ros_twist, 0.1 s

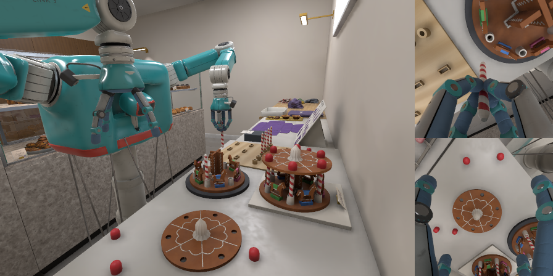R 334 -246 1136, 0 -1 -100, 0 100 -1, 126, tips 0 -73 123, 72 0 123, 0 72 123, -72 0 123. L 340 222 1034, 1 0 -100, 16 -99 0, 5, tips 0 8 123, 9 0 123, 0 -10 123, -9 0 123. Base. Camera 671 -536 1224, -45 85 -27, 89 45 -5

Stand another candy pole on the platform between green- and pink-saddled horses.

right_twist: {linear: {x: 0.000, y: 0.000, z: 0.000}, angular: {x: 0.00, y: 0.00, z: 0.00}}
right_gripper: {position: 0.126}
right_thumb: {thumb_x: 0.000, thumb_y: 0.000, thumb_z: 0.000}
right_index: {index_x: 0.000, index_y: 0.000, index_z: 0.000}
right_middle: {middle_x: 0.000, middle_y: 0.000, middle_z: 0.000}
right_ring: {ring_x: 0.000, ring_y: 0.000, ring_z: 0.000}
left_twist: {linear: {x: -0.088, y: -0.220, z: 0.022}, angular: {x: 0.01, y: -0.02, z: -0.77}}
left_gripper: {position: 0.000}
left_thumb: {thumb_x: 0.000, thumb_y: 0.000, thumb_z: 0.000}
left_index: {index_x: 0.000, index_y: 0.000, index_z: 0.000}
left_middle: {middle_x: 0.000, middle_y: 0.000, middle_z: 0.000}
left_ring: {ring_x: 0.000, ring_y: 0.000, ring_z: 0.000}
cmd_vel: {linear: {x: 0.000, y: 0.000}, angular: {z: 0.00}}
